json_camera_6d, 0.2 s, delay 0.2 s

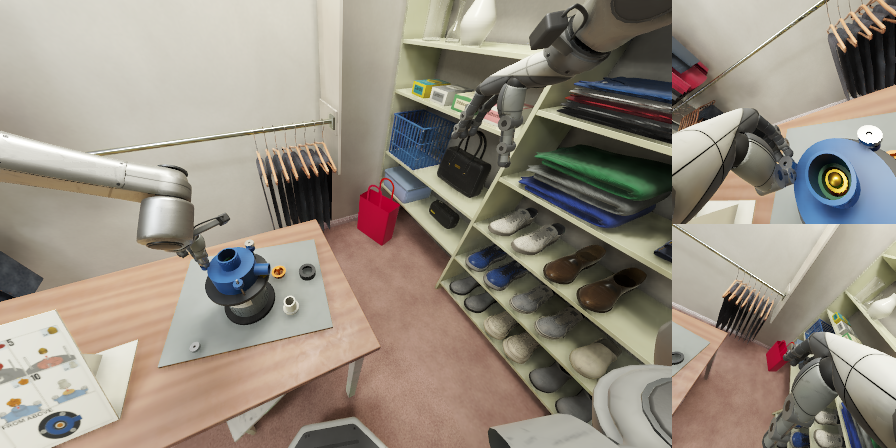R 261 -146 410, 0 74 68, -13 -67 73, 104, tips 9 -10 133, 25 112 135, 7 113 135, -11 113 131. L -350 92 588, 2 73 68, 70 48 -53, 16, tips 16 -34 134, 25 -65 135, 7 -67 136, -11 -47 60. Base. Camera 699, 0 -73 -68
{"right": {"position": [0.261, -0.146, 0.410], "rotation": [-0.991, 0.089, -0.100, -0.134, -0.671, 0.729], "gripper": 0.104, "thumb": [0.009, -0.010, 0.133], "index": [0.025, 0.112, 0.135], "middle": [0.007, 0.113, 0.135], "ring": [-0.011, 0.113, 0.131]}, "left": {"position": [-0.350, 0.092, 0.588], "rotation": [0.712, -0.488, 0.505, 0.702, 0.477, -0.529], "gripper": 0.016, "thumb": [0.016, -0.034, 0.134], "index": [0.025, -0.065, 0.135], "middle": [0.007, -0.067, 0.136], "ring": [-0.011, -0.047, 0.060]}, "base": [0.000, 0.000, 0.000]}

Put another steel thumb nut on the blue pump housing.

{"right": {"position": [0.259, -0.146, 0.409], "rotation": [-0.991, 0.091, -0.099, -0.134, -0.673, 0.728], "gripper": 0.104, "thumb": [0.009, -0.010, 0.133], "index": [0.025, 0.112, 0.135], "middle": [0.007, 0.113, 0.135], "ring": [-0.011, 0.113, 0.131]}, "left": {"position": [-0.351, 0.094, 0.586], "rotation": [1.000, -0.012, -0.008, 0.003, 0.680, -0.733], "gripper": 0.001, "thumb": [0.014, -0.052, 0.128], "index": [0.024, -0.059, 0.133], "middle": [0.006, -0.056, 0.131], "ring": [-0.011, -0.047, 0.060]}, "base": [0.000, 0.000, 0.000]}
